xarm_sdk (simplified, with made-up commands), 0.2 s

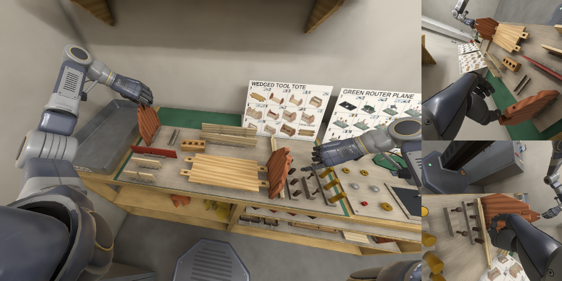R 477 -348 156, 48 10 -87, -47 87 -16, 0, tips 33 78 94, 29 110 121, 5 40 64, -10 37 59, -22 38 54. L 603 397 257, 47 -1 -88, 11 99 4, 40, tips 15 -19 125, 21 -74 125, 4 -74 125, -12 -75 122, -27 -77 110. Base. Head 9 49. Camera 111 12 624, 65 10 -75, 15 -99 0
right.set_servo_cartesian([477.2, -348.1, 155.5, -169.9, 27.6, -146.6])
right.set_gripper_position(0)
right.move_thumb(33.0, 78.2, 94.4)
right.move_index(28.8, 109.8, 121.5)
right.move_middle(5.3, 40.1, 63.8)
right.move_ring(-9.6, 37.4, 58.7)
right.move_little(-21.6, 37.9, 54.1)
left.set_servo_cartesian([603.0, 397.1, 257.1, 177.2, 27.8, 172.3])
left.set_gripper_position(358)
left.move_thumb(14.6, -18.8, 124.7)
left.move_index(21.2, -74.5, 125.3)
left.move_middle(3.7, -74.0, 125.0)
left.move_ring(-12.4, -74.6, 122.1)
left.move_little(-27.4, -77.2, 109.6)
base.move(0.0, 0.0, 0.0)
head.move(8.7, 48.7)

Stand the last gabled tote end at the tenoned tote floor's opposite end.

right.set_servo_cartesian([477.0, -348.2, 155.4, -169.9, 27.6, -146.6])
right.move_thumb(32.4, 78.6, 94.8)
right.move_index(28.7, 110.2, 121.8)
right.move_middle(5.2, 40.1, 64.5)
right.move_ring(-9.7, 37.5, 58.3)
right.move_little(-21.4, 37.9, 54.1)
left.set_servo_cartesian([621.9, 423.7, 249.2, 176.7, 27.9, 172.2])
left.set_gripper_position(359)
left.move_thumb(14.8, -19.1, 124.6)
left.move_index(21.2, -74.4, 125.3)
left.move_middle(3.6, -73.7, 124.9)
left.move_ring(-12.6, -74.5, 122.1)
left.move_little(-27.4, -77.3, 109.6)
base.move(-0.2, -0.1, 0.0)
